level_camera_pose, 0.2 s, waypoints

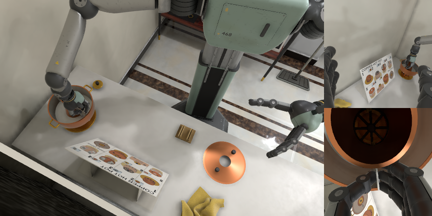R -360 1043 511, 5 100 7, 55 -9 83, 0, tips 0 -10 145, 23 6 147, 0 6 146, -23 6 147. L 303 595 248, -96 18 -23, -25 -13 96, 126, tips 0 76 145, 23 -74 147, 0 -74 147, -23 -74 147. Base. Camera 1210, 3 89 45, 100 -3 0
R410761378505600507555491583000t500500500i500500500m500500500r500500500 L576649312404518477475487596126t500500500i500500500m500500500r500500500 B500500500

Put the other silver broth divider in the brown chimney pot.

R410764378505600507556492583000t500511494i500492496m500496499r500492496
